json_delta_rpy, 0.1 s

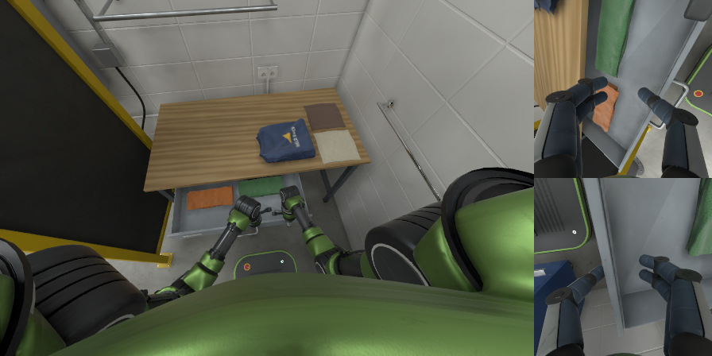R 358 -153 767, 17 1 -99, 99 0 17, 45, tips 0 -32 145, 12 30 146, -12 30 147. L 381 21 894, 56 0 -83, -82 -16 -55, 42, tips 0 30 145, 12 -29 147, -12 -29 147. Base. Head -8 62. Camera 95 -9 1749, 46 -6 -88, -14 -99 0

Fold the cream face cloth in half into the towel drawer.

{"right": {"position": {"x": 7.5, "y": 0.0, "z": -0.2}, "grip": 0.24, "thumb": {"thumb_x": 0.0, "thumb_y": 1.8, "thumb_z": -0.5}}}
